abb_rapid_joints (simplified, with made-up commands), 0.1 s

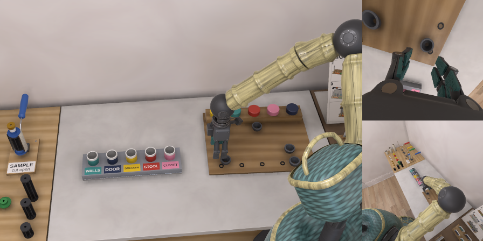R joints 140 25 28 119 -54 -45 -6, 640 -153 96, 0 1 -100, -86 52 0, 58. Torso joints 550. Base. Camera -207 633 1551, 54 -39 -75, -59 -81 0
MoveAbsJ [140.5,24.6,27.8,118.6,-54.2,-45.3,-6.1], v10, fine, tool0;
g_MoveTo 58.0;
Set_torso [549.6];
Set_base [0.0,0.0,0.0];

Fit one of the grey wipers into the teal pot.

MoveAbsJ [141.2,25.7,25.2,121.1,-56.1,-43.6,-5.7], v300, fine, tool0;
Set_base [0.1,0.0,0.0];
